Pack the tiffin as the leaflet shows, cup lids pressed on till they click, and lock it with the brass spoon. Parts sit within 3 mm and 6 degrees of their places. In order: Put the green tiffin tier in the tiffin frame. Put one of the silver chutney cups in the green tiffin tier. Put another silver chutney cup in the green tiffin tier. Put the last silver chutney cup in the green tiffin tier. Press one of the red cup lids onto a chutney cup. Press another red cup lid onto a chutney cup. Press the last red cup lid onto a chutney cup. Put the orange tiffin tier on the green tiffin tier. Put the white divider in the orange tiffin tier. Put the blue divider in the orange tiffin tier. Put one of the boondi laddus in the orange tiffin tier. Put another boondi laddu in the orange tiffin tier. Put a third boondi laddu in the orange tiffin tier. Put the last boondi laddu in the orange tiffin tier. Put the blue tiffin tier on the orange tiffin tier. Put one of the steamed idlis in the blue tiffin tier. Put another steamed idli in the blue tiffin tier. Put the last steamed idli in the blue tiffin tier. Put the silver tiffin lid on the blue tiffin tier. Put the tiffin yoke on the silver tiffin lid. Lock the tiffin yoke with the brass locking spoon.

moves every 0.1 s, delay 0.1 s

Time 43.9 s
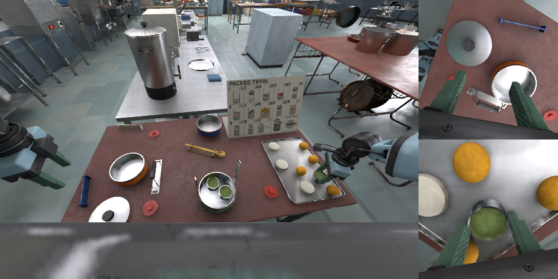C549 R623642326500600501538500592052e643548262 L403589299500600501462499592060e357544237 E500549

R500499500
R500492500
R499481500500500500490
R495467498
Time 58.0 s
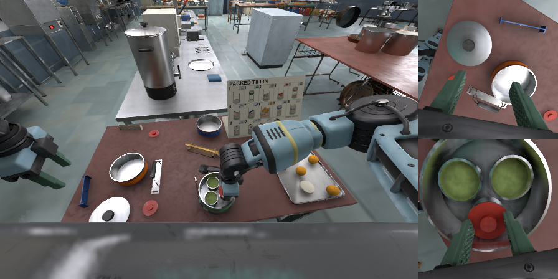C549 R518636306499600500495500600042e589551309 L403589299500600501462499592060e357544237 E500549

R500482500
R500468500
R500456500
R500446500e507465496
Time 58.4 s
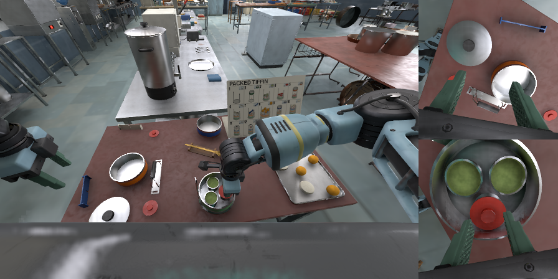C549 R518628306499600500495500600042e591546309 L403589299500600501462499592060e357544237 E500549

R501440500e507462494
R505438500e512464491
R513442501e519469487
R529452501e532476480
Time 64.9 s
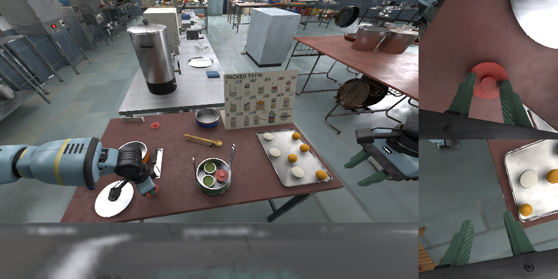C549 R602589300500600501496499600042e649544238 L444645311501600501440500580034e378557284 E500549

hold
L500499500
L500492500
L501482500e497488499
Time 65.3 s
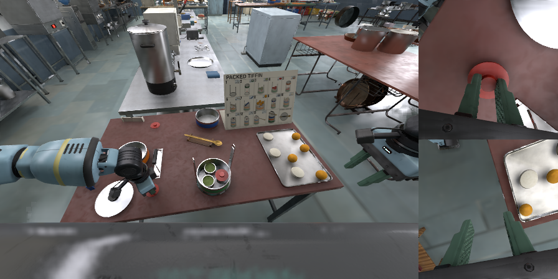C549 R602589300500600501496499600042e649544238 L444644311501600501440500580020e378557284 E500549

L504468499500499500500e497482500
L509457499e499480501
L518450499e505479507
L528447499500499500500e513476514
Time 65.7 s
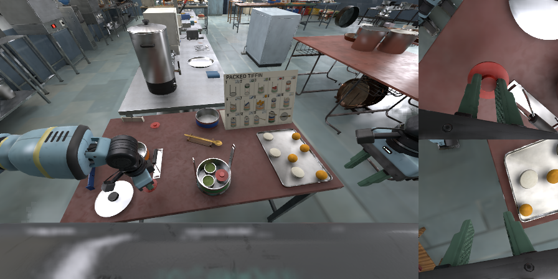C549 R602589300500600501496499600042e649544238 L447629310501600501439500579020e377550283 E500549

L535449499499498500500e521476521
L539450501e527475523
L543454502499499500500e533476525
L546456504500498500500e539476525
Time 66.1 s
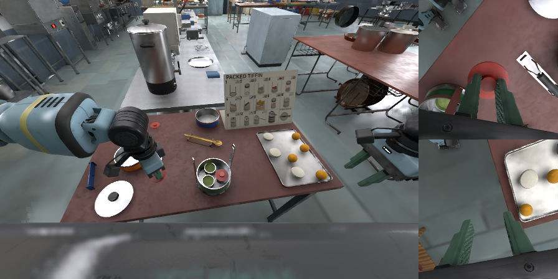C549 R602589300500600501496499600042e649544239 L462606310501600501438500578020e385540292 E500549

L549463505500498500500e544479525
L553466508500498500500e548480523
L555474509500498500500e551484521
L554481510500497499500e551487516
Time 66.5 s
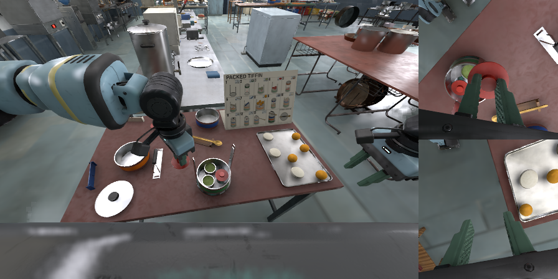C549 R602589300500600501496499600042e649544239 L484590312501600500435500576020e404530302 E500549

L544493509500497499500e542496512
L533504508
L517523505
L505534503501499500500
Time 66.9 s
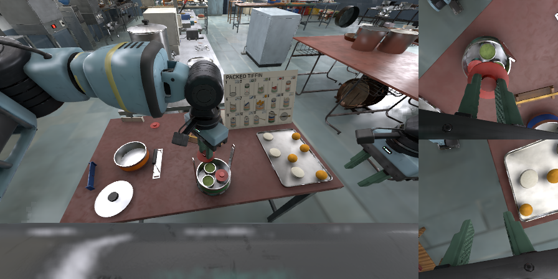C549 R602589300500600500496500600042e649544238 L502589316501600500433501574020e423527308 E500549

L500549501
L500557500e503529504
L500556500e504528503
L500548500e504525502
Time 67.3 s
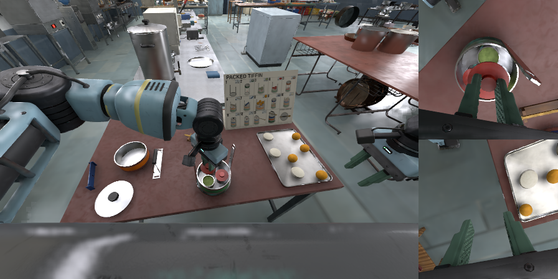C549 R602589300500600501496499600042e649544238 L503611316501600500432501573020e427538311 E500549

L499535499e502520501
L500521500e501512500
L500510500e501505500
hold
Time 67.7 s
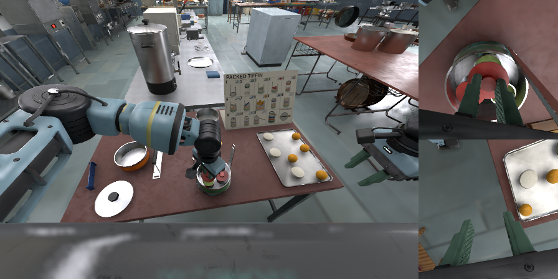C549 R602589300500600501496499600042e649544238 L503624316501600500432501573020e428547311 E500549

L500501500
hold
L500501500
L499507500
L499514500
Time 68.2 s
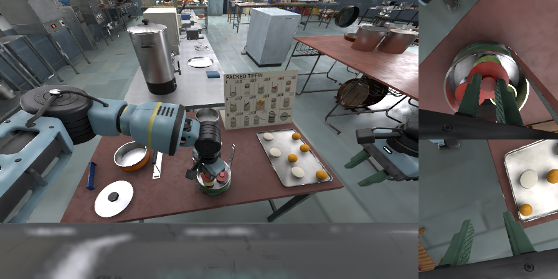C549 R602589300500600501496499600042e649544238 L503625316501600500432501573020e428547311 E500549

L499518500
L500518500
L500516500
L500512501
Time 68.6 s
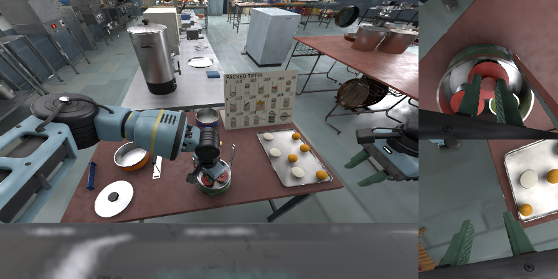C549 R602589300500600501496499600042e649544238 L503632316501600500432501573020e429552311 E500549

L500509500
L500508500
L500511500
L500514500
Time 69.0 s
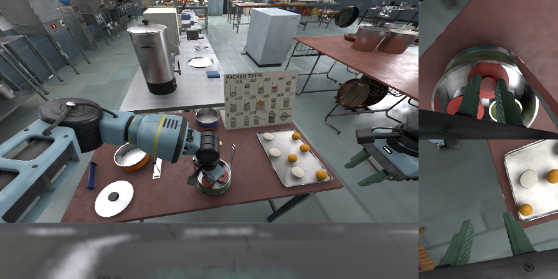C549 R602589300500600501496499600042e649544239 L503635317501600500432501573020e430554311 E500549

hold
L499511500
L499505500
L499499500e499496500
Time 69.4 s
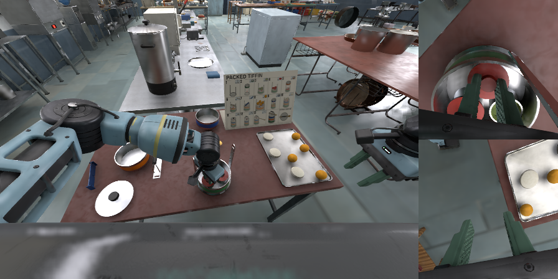C549 R602590300500600501496499600042e649544239 L503636317501600500432501573020e430555311 E500549

L499498500e500495500
hold
hold
hold
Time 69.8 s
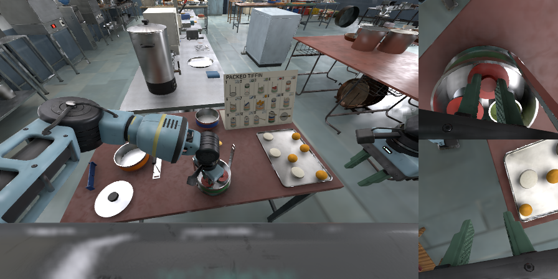C549 R602589300500600501496499600042e649544238 L503635316501600500432501573020e429553311 E500549

hold
hold
L500500500500500500520
hold
hold
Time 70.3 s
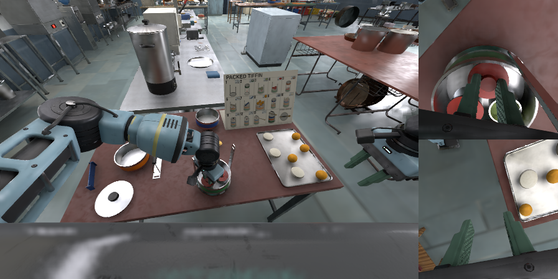C549 R602589300500600501496499600042e649544238 L503635316501600500432501573029e429553311 E500549

hold
L500495500
L500487499
L500476500
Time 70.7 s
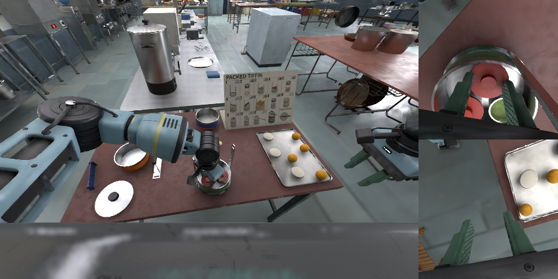C549 R602589300500600501496499600042e649544238 L503634316501600500432501573040e429553311 E500549

L500463500
L500457501500501500500e495474500
L499461502499503500500e495476499
L494470512499508500500e492483498
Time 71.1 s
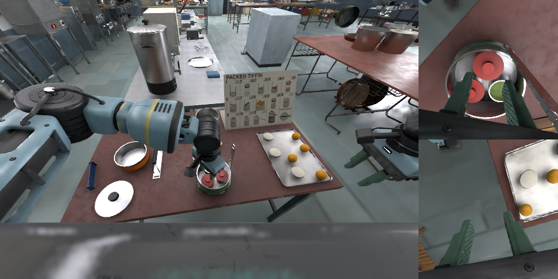C549 R602589300500600501496499600042e649544238 L502622316501600500432501574040e427544311 E500549

L486479526500517500500
L473489535500524500500
L459494538500528500500
L449499535500530500500
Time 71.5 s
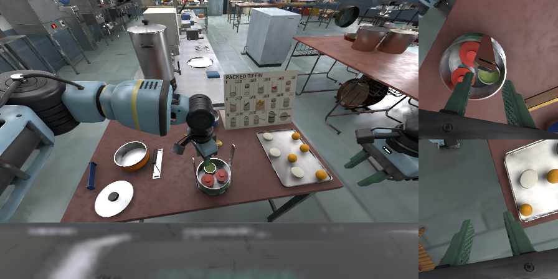C549 R602589300500600501496499600042e649544238 L498610324501600500448501585040e421540310 E500549

L444502530500530501500e462501487
L441505523500529501500e462501484
L439507518501528500500e460503481
L438509513501527500500e460505479
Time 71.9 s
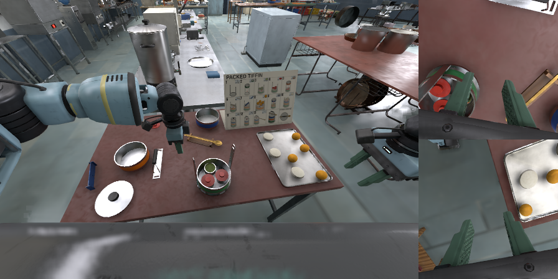C549 R602589300500600501496499600042e649544238 L475610339501600500489500599040e404541304 E500549

L437511508500527501500e463506477
L438510505500526501500e465505475
L438511502500526500500e467504473
L441514498500525500500e470506474
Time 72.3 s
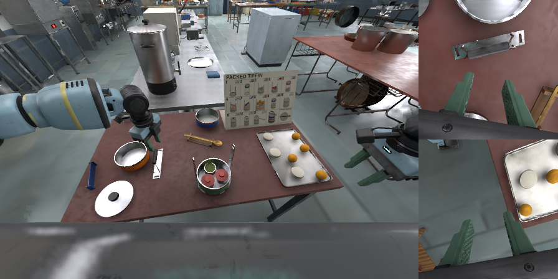C549 R602589300500600501496499600042e649544238 L445614345501600501534499594040e388543294 E500549

L447510498501524500500
L460509497500521501500
L476504498500516501500
L489503499500509501500
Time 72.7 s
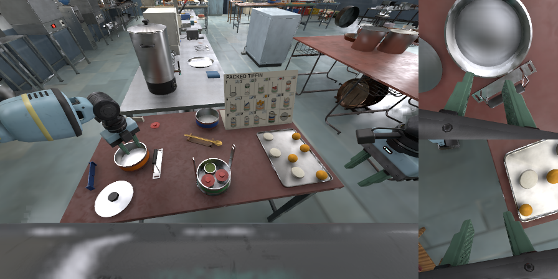C549 R602589300500600501496499600042e649544238 L422619344502600501565498576040e377545283 E500549

L497501500500504500500
L500500500500501500500
L500500500
hold
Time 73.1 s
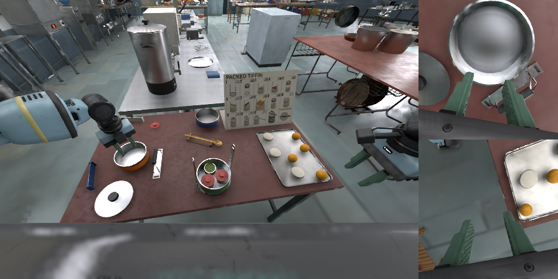C549 R602589300500600501496499600042e649544238 L419619343501600501571498570040e375545281 E500549

B504502496
B514507484
B527513467
B539519453
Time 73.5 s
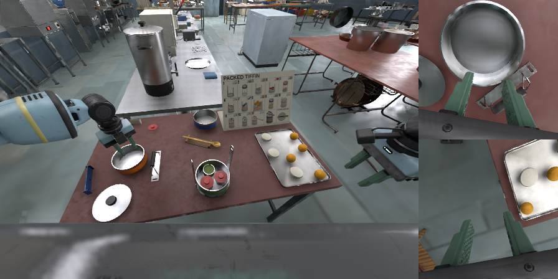C548 R602589300500600501496499600042e649544240 L419619344501600502571498570040e374546280 E500549

B547522444
B551524440
B549523442
B542519450
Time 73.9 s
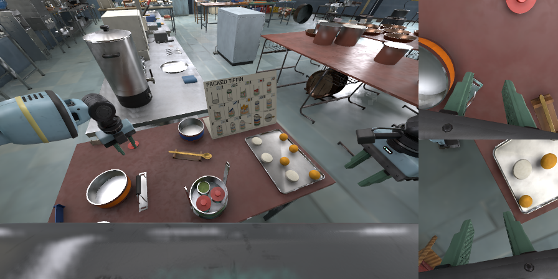C549 R603589300500600501496499600042e650544239 L419620343501600501571498570040e376545276 E500549

B531514463
B517508479
hold
hold
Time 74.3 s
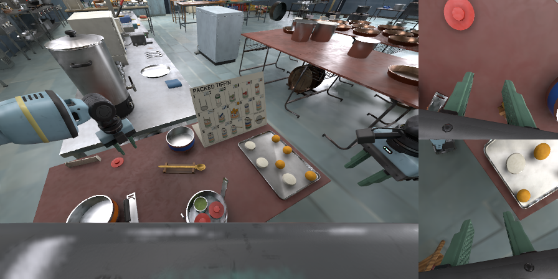C549 R603589300500600500496500600042e649544237 L419620343501600500571499570040e376545280 E500549

hold
hold
hold
hold
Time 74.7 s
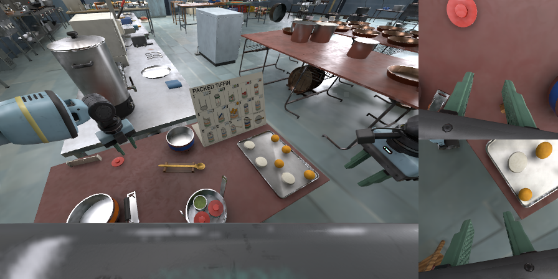C549 R602589300500600501496499600042e649544238 L419620343501600501571499570040e375545281 E500549

hold
hold
hold
hold
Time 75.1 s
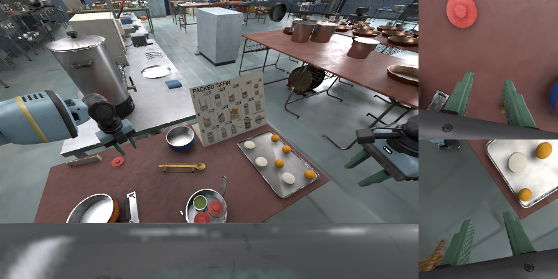C549 R602589300500600501496499600042e649544238 L419619343501600501571499570040e375545282 E500549

L493504501
L484508501
L471514502
L462519504
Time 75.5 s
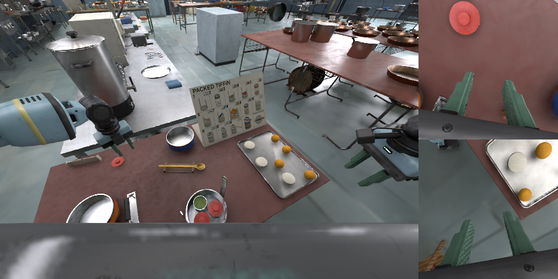C549 R602589300500600501496499600042e649544238 L414622344501600501571499570040e374546280 E500549

L458521504
L460520503
L469515502
L481509502e499501499
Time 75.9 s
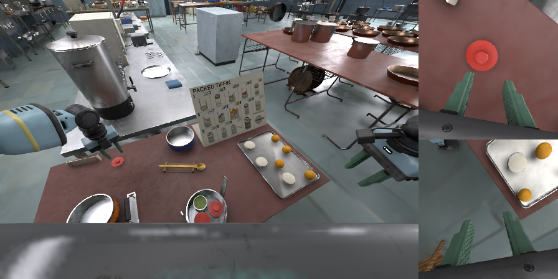C549 R602589300500600501496499600042e649544238 L398630345501600501571498570040e372550276 E500549

L491504501
hold
hold
hold
L500507500
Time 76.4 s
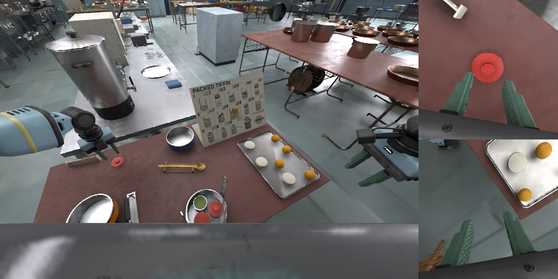C549 R602589300500600501496499600042e649544238 L393632346501600501571498570040e371551276 E500549

L500514500
L500521500
L500525500
L500522500
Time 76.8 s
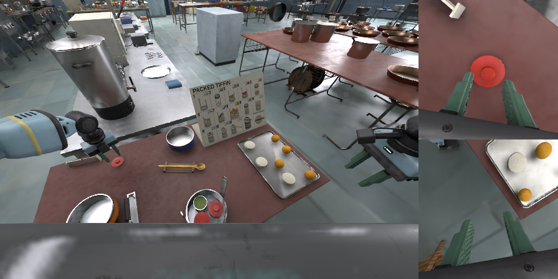C549 R602589300500600501496499600042e649544238 L393638346501600501571498570040e372553277 E500549

L500514500
L500507500
hold
hold
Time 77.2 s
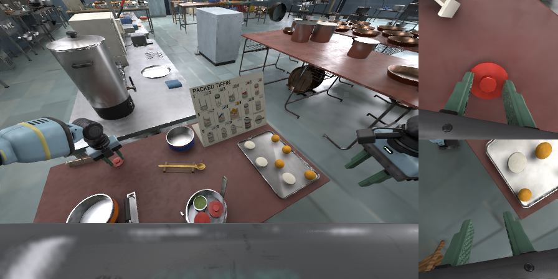C549 R602589300500600501496499600042e649544238 L393645346501600501571498570040e374556278 E500549

hold
L500500500500500500460
hold
hold
hold
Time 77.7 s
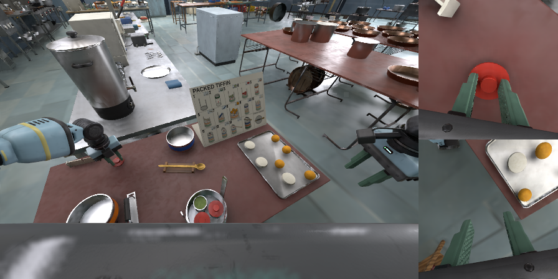C549 R602589300500600501496499600042e649544238 L393645346501600501571498570029e374556278 E500549

L500498500
L500490500
L501482500
L505478497e496488496
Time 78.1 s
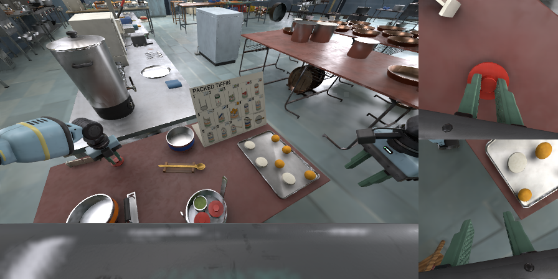C549 R602589300500600501496499600042e649544238 L393644345501600501571498570020e373556277 E500549

L512478494e496487496
L526481487499501500500
L540487479
L550488475500501500500
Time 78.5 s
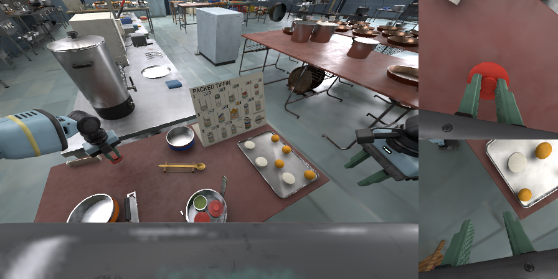C549 R602589300500600501496499600042e649544238 L399634343501600501572499570020e371551276 E500549

L555490472
L557491471500501499500e506495509
L558492471500502499500
L558493471
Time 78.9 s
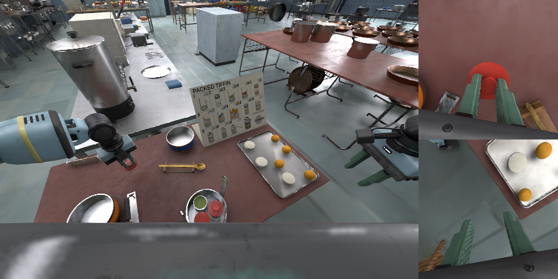C549 R602589300500600501496499600042e649544238 L422629331501600501573498569020e372549277 E500549

L558494471499501500500
L558495472499501500500e525500528
L558496472e530500530
L558496472500501500500e535503531
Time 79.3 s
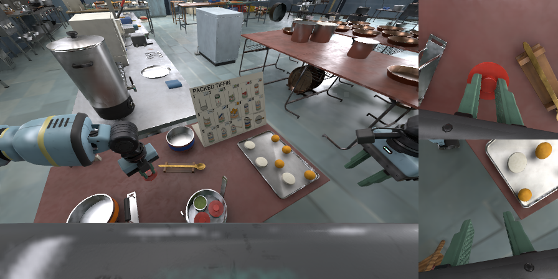C549 R602589300500600501496499600042e649544238 L448626317501600501574499567020e380549287 E500549

L558496472500502499500e541505531
L558498472e547506531
L558498474499501500500
L553499476500501500500
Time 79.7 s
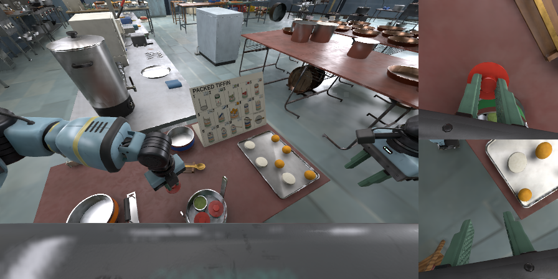C549 R602589300500600501496499600042e649544238 L474625305501600500575499566020e398551300 E500549

L544499480500501499500
L532500485500501499500
L520501491500501500500
L509501496
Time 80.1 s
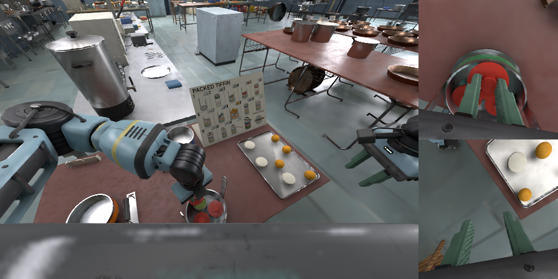C549 R602589300500600501496499600042e649544238 L493624295501600500576499565020e417554308 E500549

hold
hold
L499501500
L499507500
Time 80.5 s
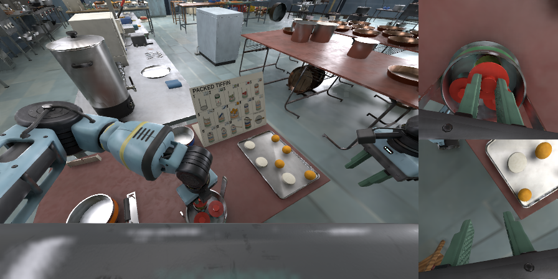C549 R602589300500600501496499600042e649544238 L495625294501600500576499564020e420554309 E500549

L499514500
L500518500
L500519500
L500516500
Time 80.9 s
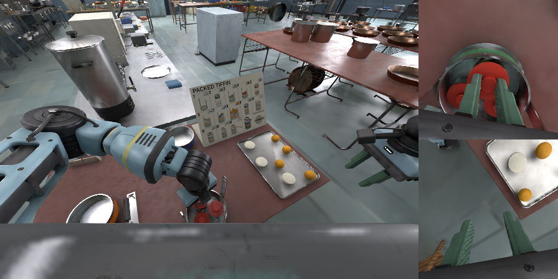C549 R602589300500600501496499600042e649544238 L495630294501600500577499564020e420558309 E500549

L500512500
L500509500
L500508500
L500511500
